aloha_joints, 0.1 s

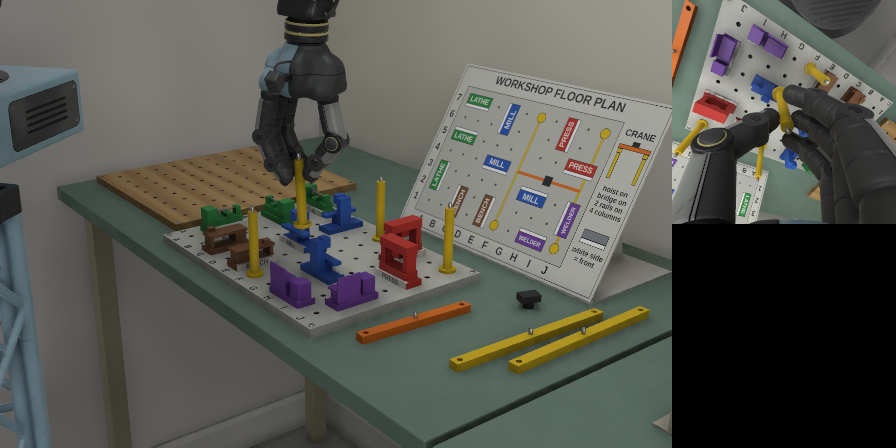R joints 81 31 34 132 -33 27 -100, 353 -349 171, 1 6 -100, 18 98 6, 10, tips 0 -16 176, 30 7 178, 0 17 179, -30 9 177. Torso joints 609. Camera -813 -743 539, 90 26 -35, 28 -96 0
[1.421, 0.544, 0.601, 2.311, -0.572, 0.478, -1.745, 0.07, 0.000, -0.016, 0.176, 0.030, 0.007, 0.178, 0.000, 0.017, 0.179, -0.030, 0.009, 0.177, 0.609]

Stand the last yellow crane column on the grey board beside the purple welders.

[1.519, 0.532, 0.558, 2.335, -0.568, 0.448, -1.773, 0.00, 0.000, -0.013, 0.175, 0.030, 0.008, 0.178, 0.000, 0.011, 0.177, -0.030, 0.009, 0.177, 0.609]
